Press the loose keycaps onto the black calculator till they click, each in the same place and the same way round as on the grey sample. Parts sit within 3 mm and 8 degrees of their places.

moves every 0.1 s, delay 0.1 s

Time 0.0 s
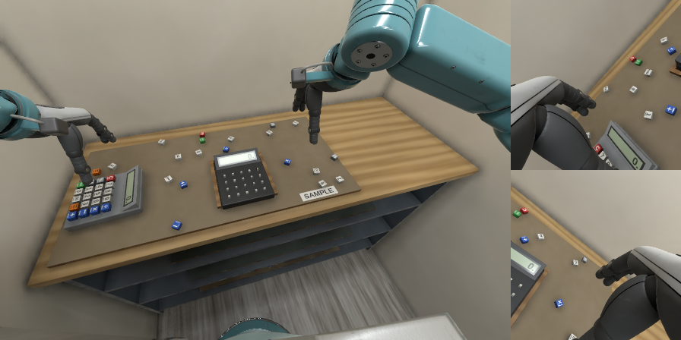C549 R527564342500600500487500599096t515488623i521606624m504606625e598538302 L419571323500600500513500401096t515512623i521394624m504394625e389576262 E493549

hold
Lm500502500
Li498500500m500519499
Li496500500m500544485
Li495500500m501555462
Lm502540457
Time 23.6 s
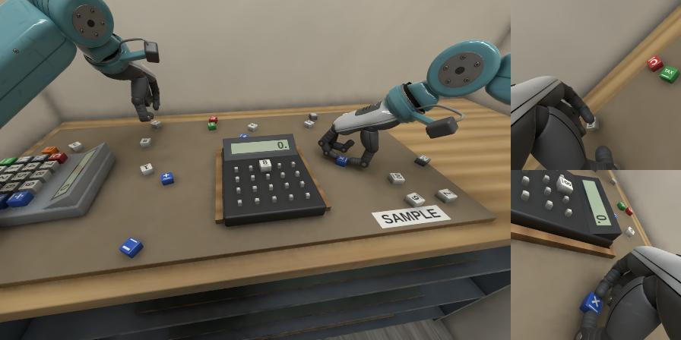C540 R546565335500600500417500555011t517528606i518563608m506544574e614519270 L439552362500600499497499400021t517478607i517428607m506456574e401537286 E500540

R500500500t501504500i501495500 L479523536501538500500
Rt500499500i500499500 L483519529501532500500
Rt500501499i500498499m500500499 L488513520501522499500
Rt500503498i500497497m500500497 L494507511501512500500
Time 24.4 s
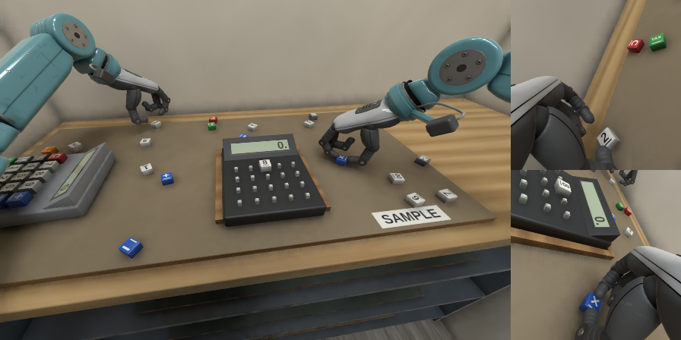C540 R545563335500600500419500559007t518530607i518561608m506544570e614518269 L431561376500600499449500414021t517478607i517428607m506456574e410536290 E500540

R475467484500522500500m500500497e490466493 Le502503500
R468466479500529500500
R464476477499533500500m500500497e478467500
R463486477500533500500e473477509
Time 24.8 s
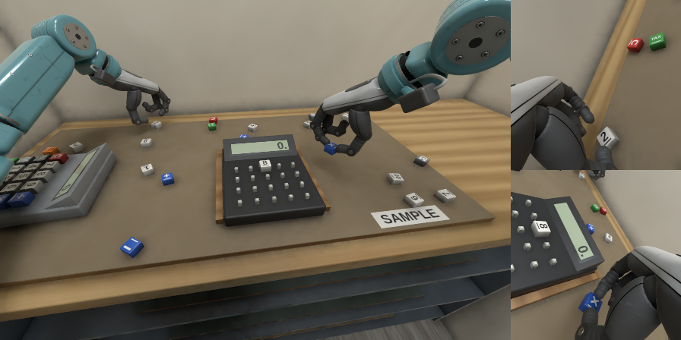C540 R532551327501600500447500585007t518531607i518561608m506544567e607504268 L431561376500600499449500414021t517478607i517428607m506456574e410537290 E500540

R465495478500531500500m500500497e470484515
R471501482500526501500e470488515
R480505487500518501500e477492511
R489505493500510501500m500501499
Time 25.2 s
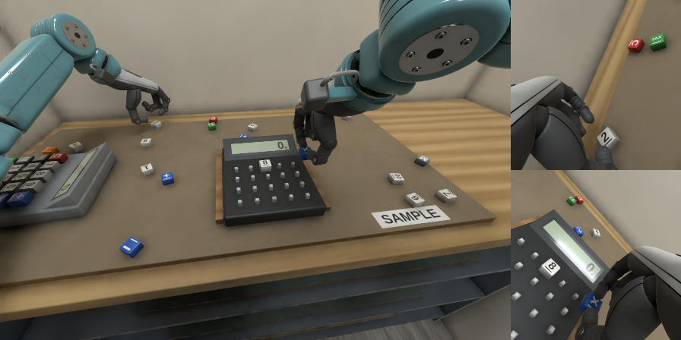C540 R520550319500600500482500598007t518531607i518561608m506544564e596498273 L431561376500600499449500414021t517478607i517428607m506456574e410537290 E500540

R496503497
R499501499500501500500
hold
hold
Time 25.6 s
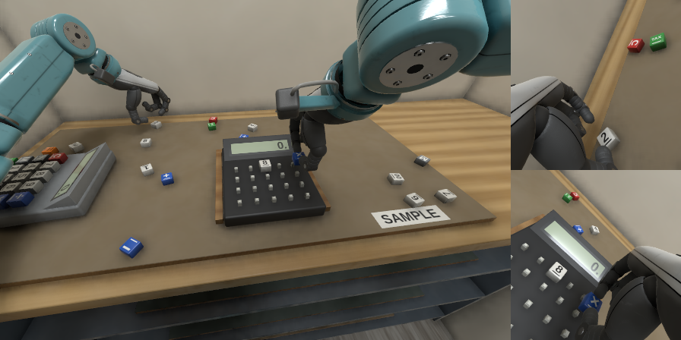C540 R519551318500600500485500599008t518531607i518561608m506545563e594498274 L431561376500600499449500414021t517478607i517428607m506456574e410537290 E500540

R501508500
R501515500499499500500
R501515500
R500509500
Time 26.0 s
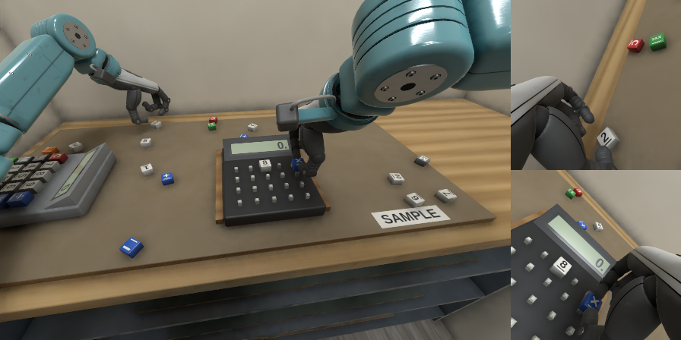C540 R519556318500600500484500599008t518531607i518561608m506545563e594500275 L431561376500600499449500414021t517478607i517428607m506456574e410537290 E500540

R500506500
R500506500
hold
hold
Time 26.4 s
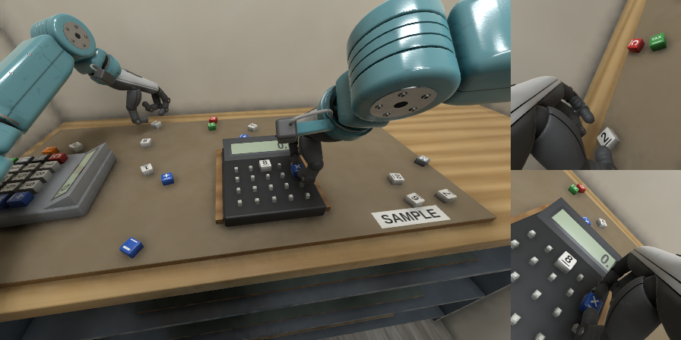C540 R519558318500600499484501599008t518531607i518561608m506545563e594501276 L431561376500600499449500414021t517478607i517428607m506456574e410537290 E500540

hold
R500501500t499501499i500497499
R500502500t499500500i500499500
Rt500499500i500501500
Rt500498500i500502500
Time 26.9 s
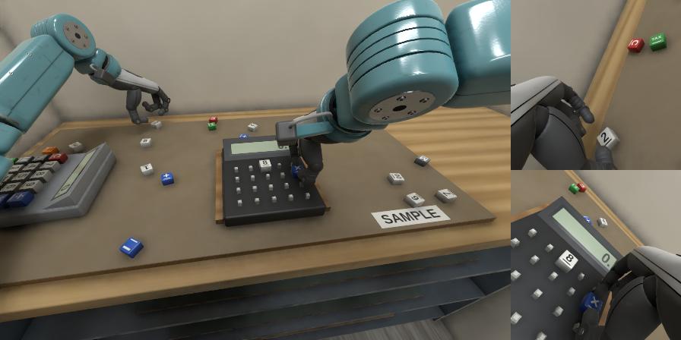C540 R519558318500600500484500599009t518530607i518562609m506545563e594501276 L431561376500600499449500414021t517478607i517428607m506456574e410537290 E500540

Rt500497501i500502500
R500499500t500496501i500503500
R500495498t500498499i500504499m500500502
R500491496498500500500t500500499m500499505
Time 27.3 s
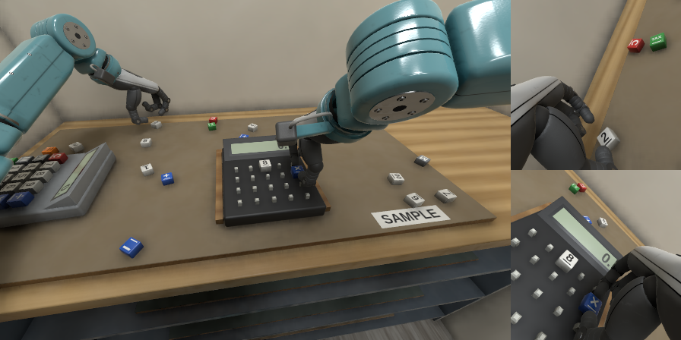C540 R519558318500600499485501599014t518526607i518566608m506545563e595500276 L431561376500600499449500414021t517478607i517428607m506456574e410537290 E500540

R501493492495500499500i500501499m500500506
R502498489493500499500m500500506
R501507492494500499500m500500506e499499500
R500514497e499503503
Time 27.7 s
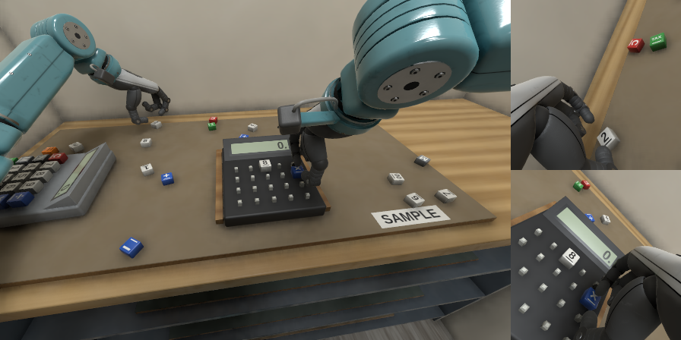C540 R520557314501600492485508598014t518527607i518567607m506544571e594500275 L431561376500600499449500414021t517478607i517428607m506456574e410537290 E500540

R500512499e498503503
Re500501501
Ri499501503
Ri499501504
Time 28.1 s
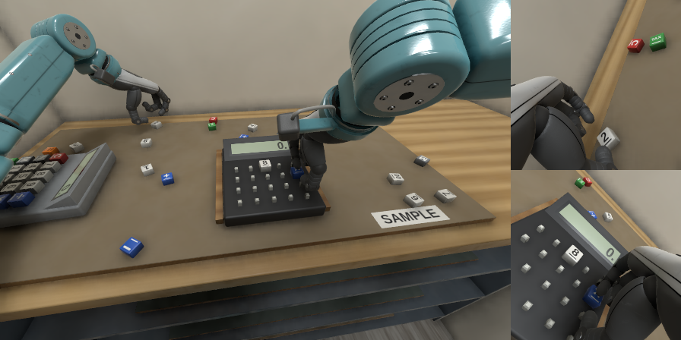C540 R520558314500600493485507599013t518527607i518566605m506544573e595500275 L431561376500600499449500414021t517478607i517428607m506456574e410537291 E500540

hold
R501503498t499495500i498508505m500500501 L500504501t501496500i501505500
R501494498i498509505 L500511501500501500500
R504487499499497499500i498510504 L499513501t500496500i500505501
R510484500500492500500 L500509500i500505501
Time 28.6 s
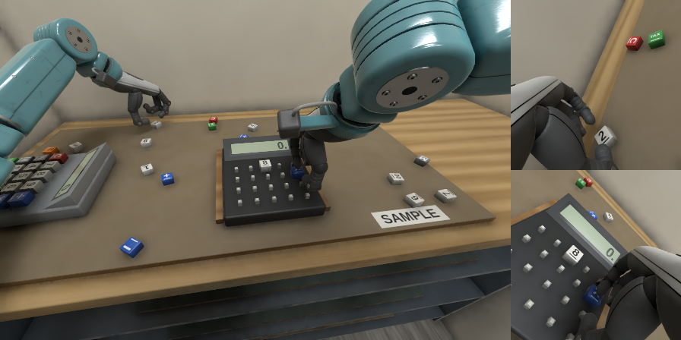C540 R520556314501600492484508598020t517523607i516573610m506544574e595499274 L431564376500600499449500414016t517475607i517432607m506456574e410539290 E500540

R522484499500483500500i500499498 L500504499t500498500i500505500
R535487498501473500500i501497497 Lt500498500i501506500
R547492498501465501500i501497498 Lt501497500i501506500
R553497497501459501500 Lt501496500i501505500
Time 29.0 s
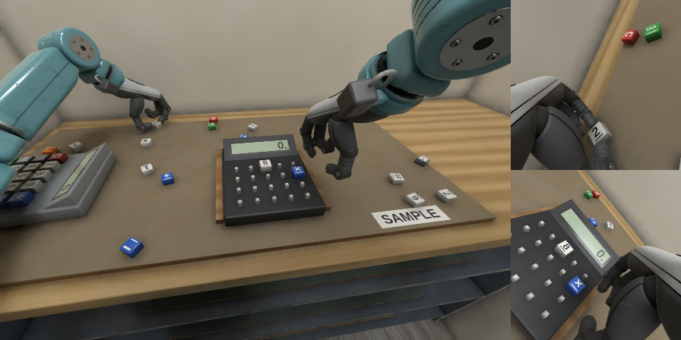C540 R531550313503600494456507589022t517522607i516573608m506544574e612508266 L430566376500600500449500414010t517472607i518438608m506456574e409540290 E500540

R556499497502457501500i500499500e539538471 Lt500500499i500501499
R556500498502456502500e528530474 Lt499498498i500503497m500500498
R556501497501456502500 Lt500497498i501504497m500500497
R556503497500456502500 L500500501m500500497
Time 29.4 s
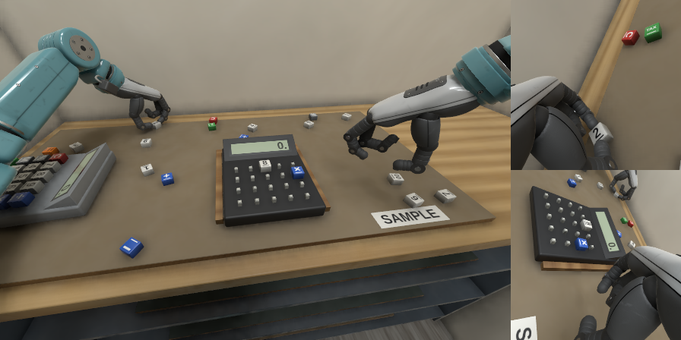C540 R555549312503600498412503547021t517522607i517572608m506544574e625522255 L430566376500600500449500414008t517471606i518440608m506456573e409540290 E500540

R554510497500457501500 L503494498t501496499i501505499m500500497
R551521497500460501500 L507487493500498500500i500505498m500500497
R541526497499467501500 L516477486500495500500t500497498m500500497
R528525497499477500500 L526467477500493500500m500500497
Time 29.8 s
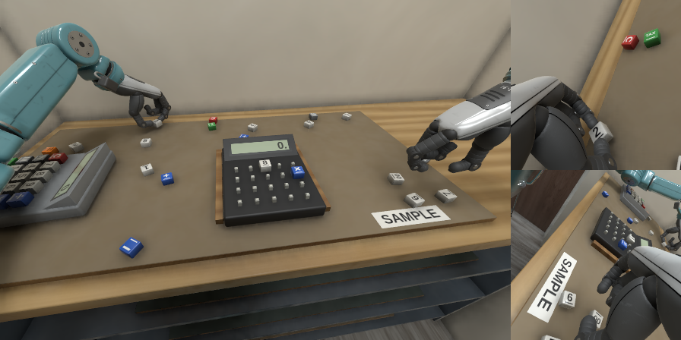C540 R577555311500600501401500489021t517522607i517572608m506544574e627529255 L433562374500600500451500413007t518470607i518439608m507456569e407540289 E500540

R515517498499487499500 L535467469500491500500
R506508499 L540475464500490500500m500500497e491496495
L542487462499489500500
L542495462499489500500t499498498m500500497
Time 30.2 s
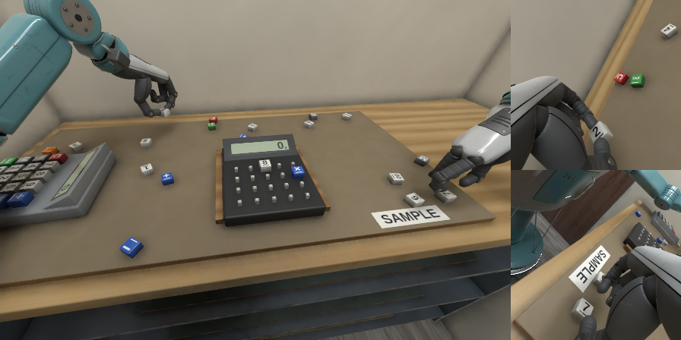C540 R583561310500600500404500473021t517522607i517572608m506544574e626530256 L448550361500600500463500407007t518470607i518439608m507456566e404539287 E500540

R499501501500500500500 L543499462499489500500
L543500462499489500500
R500500500 L543500462500489500500m500499499
L543500462500489499500e519489508
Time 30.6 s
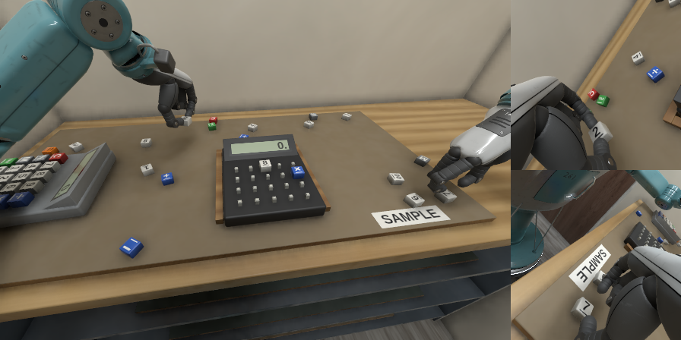C540 R582561310500600500404500473021t517522607i517572608m506544574e626530256 L466549345499600500479500402007t518470607i518439608m507456564e408539290 E500540

L543500462499489499500e519476507
Re500496499 L543499463499489500500e523467506
L543500463499489500500e527462504
L542499462500488500500e532459501
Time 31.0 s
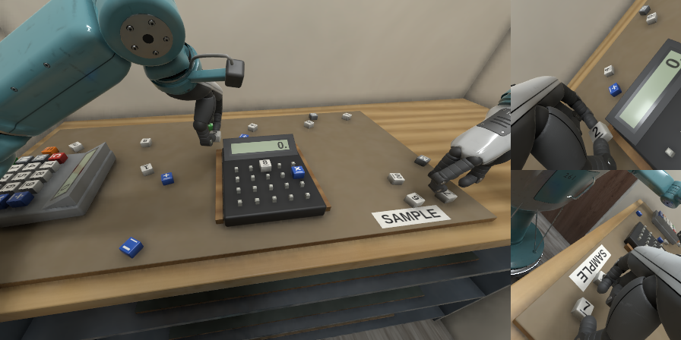C540 R582561310500600500404500473021t517522607i517572608m506544574e626529256 L484549328500600500495500400008t518470607i518439608m507455563e418526292 E500540

L541500463500489500500e536459498
L539501466500490499500e536460494
L531503473499492499500e532465492
L521504481499494499500e522474491
